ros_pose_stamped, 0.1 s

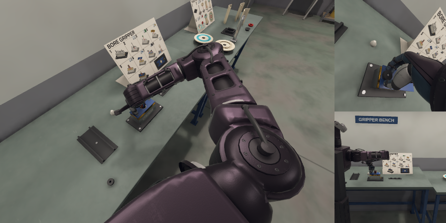R 486 -123 98, -10 1 -99, 99 -10 -10, 24, tips 8 19 104, 20 55 105, 4 55 105, -8 33 49, -18 33 44. Base. Camera 108 -45 616, 45 -33 -83, -60 -80 0
pose: {position: {x: 0.4856, y: -0.1227, z: 0.0984}, orientation: {x: -0.739, y: -0.671, z: 0.033, w: 0.038}}
gripper: {position: 0.0235}
thumb: {thumb_x: 0.0078, thumb_y: 0.0188, thumb_z: 0.1041}
index: {index_x: 0.0204, index_y: 0.0546, index_z: 0.1047}
middle: {middle_x: 0.0042, middle_y: 0.0552, middle_z: 0.1050}
ring: {ring_x: -0.0076, ring_y: 0.0334, ring_z: 0.0486}
little: {little_x: -0.0183, little_y: 0.0331, little_z: 0.0442}
base: {forward: 0.0000, left: 0.0000, turn_left: 0.000}

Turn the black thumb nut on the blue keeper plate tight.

pose: {position: {x: 0.4853, y: -0.1229, z: 0.0985}, orientation: {x: -0.740, y: -0.671, z: 0.034, w: 0.038}}
gripper: {position: 0.0304}
thumb: {thumb_x: 0.0118, thumb_y: 0.0168, thumb_z: 0.1041}
index: {index_x: 0.0206, index_y: 0.0594, index_z: 0.1049}
middle: {middle_x: 0.0052, middle_y: 0.0602, middle_z: 0.1050}
ring: {ring_x: -0.0086, ring_y: 0.0334, ring_z: 0.0516}
little: {little_x: -0.0181, little_y: 0.0330, little_z: 0.0443}
base: {forward: 0.0000, left: 0.0002, turn_left: 0.000}
